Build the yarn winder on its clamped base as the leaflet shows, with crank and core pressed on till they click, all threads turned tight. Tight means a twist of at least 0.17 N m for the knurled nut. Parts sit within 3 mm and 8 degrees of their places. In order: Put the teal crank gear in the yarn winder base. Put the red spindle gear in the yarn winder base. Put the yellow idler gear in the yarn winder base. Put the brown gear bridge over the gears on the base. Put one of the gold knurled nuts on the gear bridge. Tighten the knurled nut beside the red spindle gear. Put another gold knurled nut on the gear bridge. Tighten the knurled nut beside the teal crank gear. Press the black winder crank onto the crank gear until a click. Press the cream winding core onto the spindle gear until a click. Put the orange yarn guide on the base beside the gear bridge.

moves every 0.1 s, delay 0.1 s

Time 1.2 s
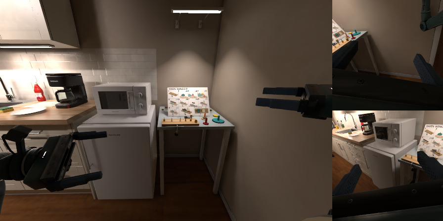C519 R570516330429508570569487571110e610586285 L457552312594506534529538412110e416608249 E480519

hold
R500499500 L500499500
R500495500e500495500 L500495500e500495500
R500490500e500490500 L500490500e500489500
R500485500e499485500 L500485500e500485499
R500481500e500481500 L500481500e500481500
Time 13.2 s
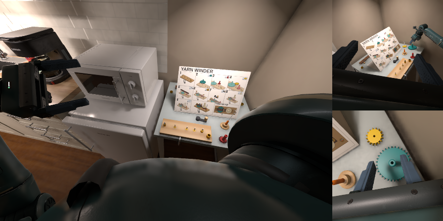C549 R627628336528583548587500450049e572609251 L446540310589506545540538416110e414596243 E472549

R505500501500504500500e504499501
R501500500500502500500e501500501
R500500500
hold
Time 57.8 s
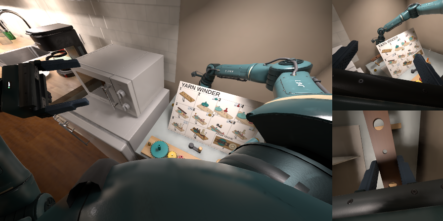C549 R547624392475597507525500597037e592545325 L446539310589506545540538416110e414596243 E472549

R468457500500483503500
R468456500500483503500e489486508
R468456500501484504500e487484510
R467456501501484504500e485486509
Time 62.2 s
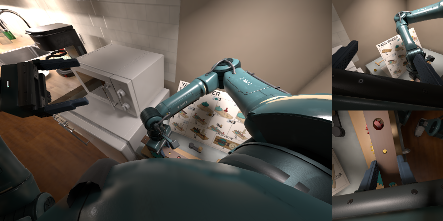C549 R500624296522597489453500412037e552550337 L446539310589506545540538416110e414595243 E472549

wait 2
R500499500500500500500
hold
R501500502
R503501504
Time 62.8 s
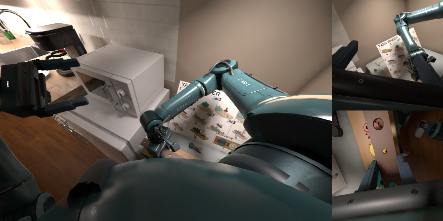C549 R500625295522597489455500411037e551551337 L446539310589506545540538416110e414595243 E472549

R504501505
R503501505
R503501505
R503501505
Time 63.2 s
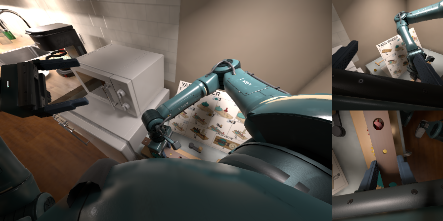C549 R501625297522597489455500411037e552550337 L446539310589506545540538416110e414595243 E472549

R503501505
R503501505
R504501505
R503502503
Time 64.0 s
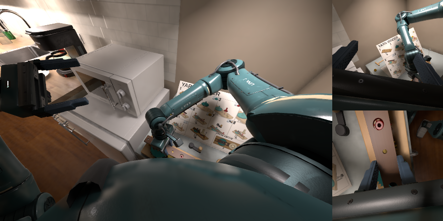C549 R503628300522597489455500411037e556551337 L446539310589506545540538416110e414595243 E472549

R500505500
R500505500
R500506500
R500506500
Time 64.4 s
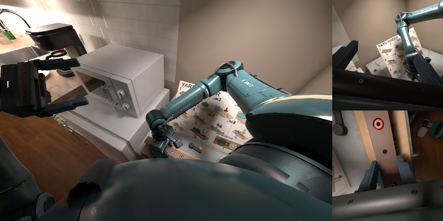C549 R503630300522597489455500411037e555552337 L446539310589506545540538416110e414595243 E472549

R500505500
R500505500
R500506500
R500506500
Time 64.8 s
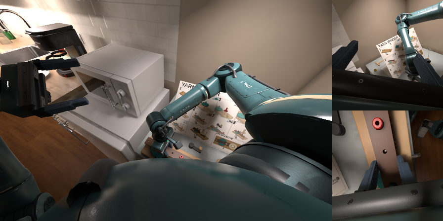C549 R503632300522597489455500411037e555553336 L446539310589506545540538416110e414595243 E472549

R500506500
R500505500
R500505500
R500506500
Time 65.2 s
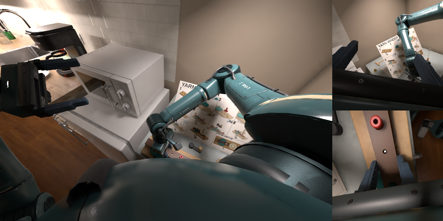C549 R503635300522597489455500411037e555555336 L446539310589506545540538416110e414595243 E472549

R500506500
R500505500
R500505500
R500506500
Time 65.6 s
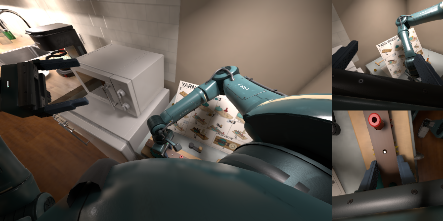C549 R503638300522597489455500411037e554556336 L446539310589506545540538416110e414595243 E472549

R500500500
hold
hold
hold
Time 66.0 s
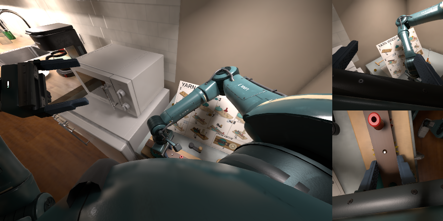C549 R503638300522597489455500411037e554556336 L446539310589506545540538416110e414595243 E472549

hold
hold
R500500500500500500517
hold
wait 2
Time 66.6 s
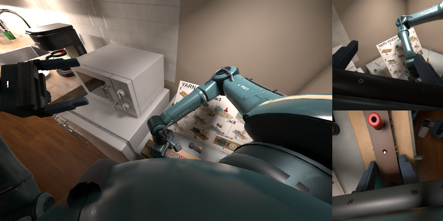C549 R503638300522597489455500411048e554556336 L446539310589506545540538416110e414595243 E472549

hold
hold
R499488500
R499475500
R500465500
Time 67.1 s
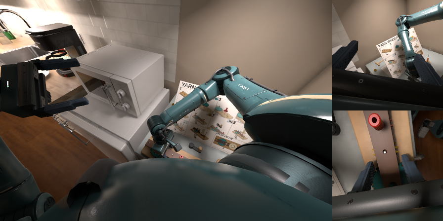C549 R503636300522597489455500411054e554555336 L446539310589506545540538416110e414595243 E472549

R500462502500502500495
R499468508500508501500
R499478513499514503500
R499486517499518504500
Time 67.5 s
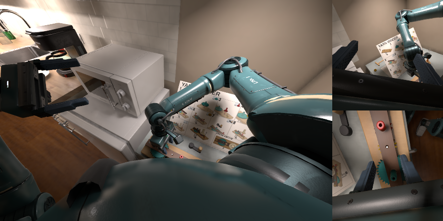C549 R503621301520597488451500413049e558548337 L446539310589506545540538416110e414595243 E472549

R499490518499518503500
R498491518500518503500
R498491518500518504500
R498491519499518504500
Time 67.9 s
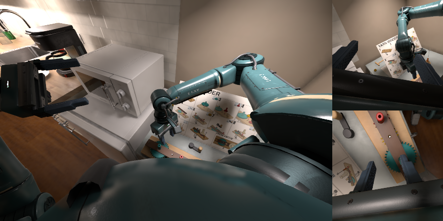C549 R502616308511598483429496429049e567545336 L446539310589506545540538416110e414595243 E472549

R498491519499518504500
R498491519500518503500
R498491518500519503500
R498491518499518504500
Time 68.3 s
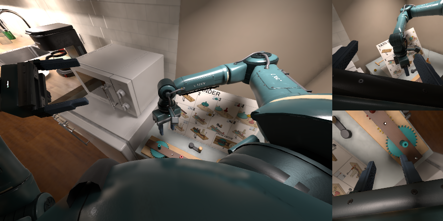C549 R501612317501598480413491451049e574543334 L446539310589506545540538416110e414595243 E472549

R499491519499518504500
R499491519500518504500e510492496
R498491519500518504500e509494496
R498490519499518503500e509497496
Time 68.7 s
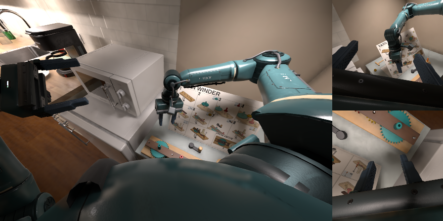C549 R500608325490598481404486477049e580541332 L446539310589506545540538416110e413595243 E472549

R499491519499518503500
R499491519500518504500
R498490520500518504500
R498490520500518504500
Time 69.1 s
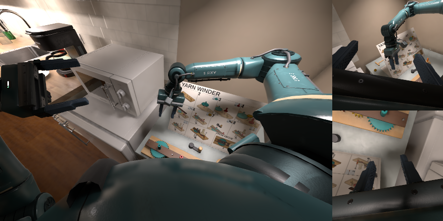C549 R499604333480597484402481504049e584540330 L446539310589506545540538416110e414595243 E472549

R498490519500518504500
R499491520499518504500
R499491520499518504500
R499490520500518503500
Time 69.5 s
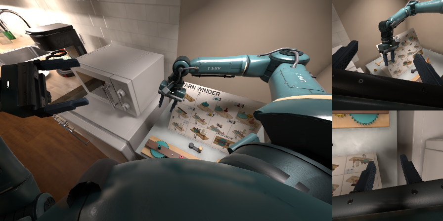C549 R499600342471595490408475531049e587540329 L446539310589506545540538416110e414595243 E472549

R499490520500518503500
R499491520500518504500
R499491519500517504500
R500492515500513503500
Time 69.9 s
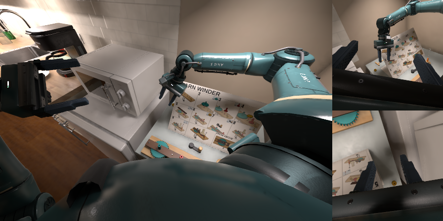C549 R498596350465593498421471555049e588539328 L446539310589506545540538416110e414595243 E472549

R500495510500509502500
hold
R499500501
hold
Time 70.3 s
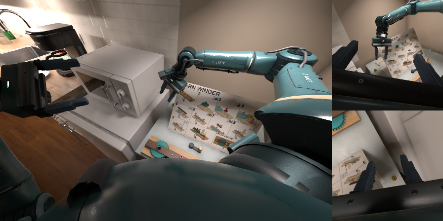C549 R498593355462592503431469566049e589539327 L446539310589506545540538416110e414595243 E472549

R500500500
hold
B501502498
B502507495
B504512491
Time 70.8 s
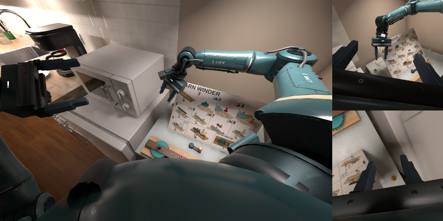C549 R498593355462592503431469565049e589539327 L446539310589506545540538416110e413595243 E472549

B505516488
B507520484
B508524481
B509528479
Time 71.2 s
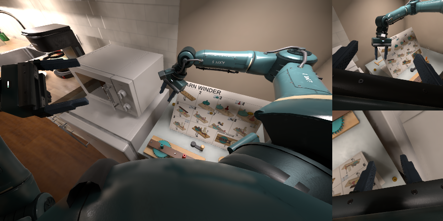C549 R498593355462592503431469565049e589539327 L446539310589506545540538416110e413595243 E472549

B510531477
B511534475
B512535473
B513536472
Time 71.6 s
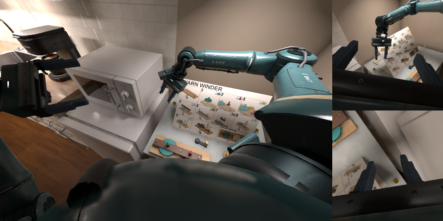C549 R498593355462592503431469565049e589539327 L446539310589506545540538416110e414595243 E472549

B513536472
B512536472
B512536472
B512536473
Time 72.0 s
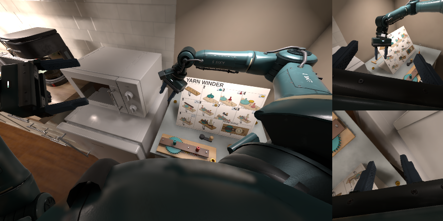C549 R498593355462592503431469565049e589539327 L446539310589506545540538416110e414595243 E472549

B511533475
B510531476
B510528478
B508524481
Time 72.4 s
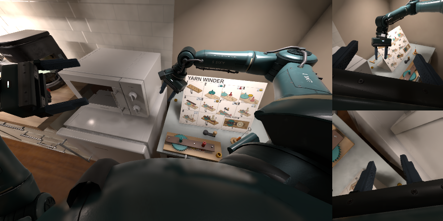C549 R498593355462592503431469565049e589539327 L446539310589506545540538416110e414595243 E472549

B507520484
B505516487
B504512491
B502507495
